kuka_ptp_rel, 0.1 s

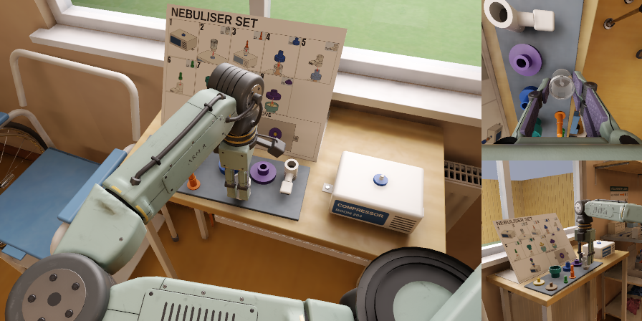R joints -53 97 79 125 -102 -95 -111, 607 -68 57, 0 0 -100, -62 79 0, 38. Torso joints 616. Camera 251 179 647, 53 -37 -77, -61 -79 -4

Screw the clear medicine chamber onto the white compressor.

PTP_REL {A1 0.29, A2 1.23, A3 -1.07, A4 -0.11, A5 -1.62, A6 -0.16, A7 -0.49}
GRIP(28.9)
